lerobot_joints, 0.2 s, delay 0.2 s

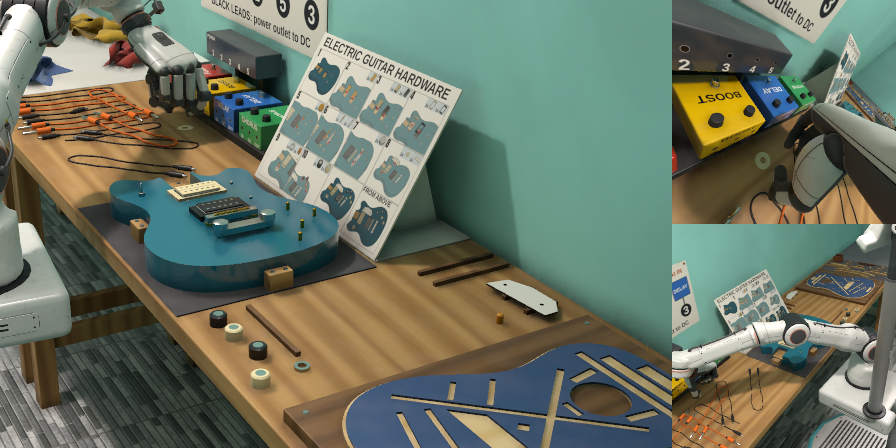R joints -57 58 42 -76 120 74, 552 505 836, 1 -4 -100, 54 -84 4, 20, tips 24 37 155, 24 95 156, 9 62 106, -14 57 94, -30 55 85. Torso joints 381. Base. Camera -66 -1515 1520, 40 82 -41, 90 -43 2
{"j1.pos": -57.0, "j2.pos": 57.7, "j3.pos": 42.2, "j4.pos": -76.2, "j5.pos": 120.4, "j6.pos": 73.9, "grip.pos": 15, "thumb_x.pos": 24.1, "thumb_y.pos": 37.3, "thumb_z.pos": 154.7, "index_x.pos": 24.4, "index_y.pos": 95.4, "index_z.pos": 156.1, "middle_x.pos": 8.7, "middle_y.pos": 61.6, "middle_z.pos": 105.6, "ring_x.pos": -13.8, "ring_y.pos": 57.1, "ring_z.pos": 93.9, "little_x.pos": -30.1, "little_y.pos": 55.0, "little_z.pos": 84.6, "t1.pos": 380.6, "forward.pos": 0.0, "left.pos": 0.0, "turn_left.pos": 0.0}

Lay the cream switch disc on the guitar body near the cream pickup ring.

{"j1.pos": -57.3, "j2.pos": 58.8, "j3.pos": 43.1, "j4.pos": -73.8, "j5.pos": 115.2, "j6.pos": 76.9, "grip.pos": 14, "thumb_x.pos": 24.2, "thumb_y.pos": 37.1, "thumb_z.pos": 154.7, "index_x.pos": 24.3, "index_y.pos": 95.4, "index_z.pos": 156.0, "middle_x.pos": 8.7, "middle_y.pos": 61.6, "middle_z.pos": 105.7, "ring_x.pos": -13.8, "ring_y.pos": 57.2, "ring_z.pos": 93.6, "little_x.pos": -30.3, "little_y.pos": 55.5, "little_z.pos": 83.9, "t1.pos": 380.6, "forward.pos": 0.1, "left.pos": 0.0, "turn_left.pos": 0.0}
